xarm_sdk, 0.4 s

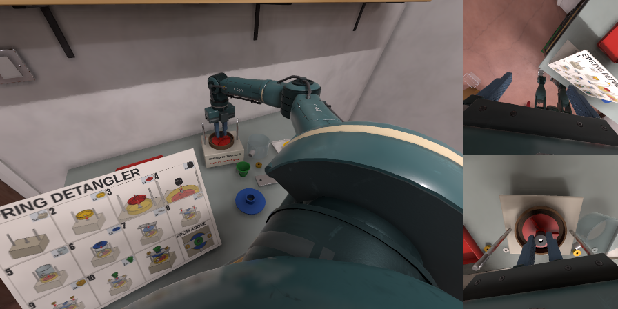R 507 -521 122, -1 0 -100, -39 -92 0, 22. L 463 230 390, 0 0 -100, 0 -100 0, 110. Base. Head -51 41. Camera 82 -65 550, 47 -58 -66, -78 -63 0
right.set_servo_cartesian([507.5, -520.8, 121.8, -179.9, 0.4, -23.1])
right.set_gripper_position(172)
left.set_servo_cartesian([463.4, 230.0, 389.9, 180.0, 0.0, 0.0])
left.set_gripper_position(850)
base.move(0.0, 0.0, 0.0)
head.move(-51.2, 41.5)

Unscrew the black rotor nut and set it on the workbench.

right.set_servo_cartesian([508.8, -521.0, 121.8, -179.6, -0.3, 28.6])
right.set_gripper_position(132)
left.set_servo_cartesian([463.6, 229.9, 389.8, 180.0, 0.0, 0.0])
base.move(-0.2, -0.1, 0.0)
head.move(-51.0, 41.4)
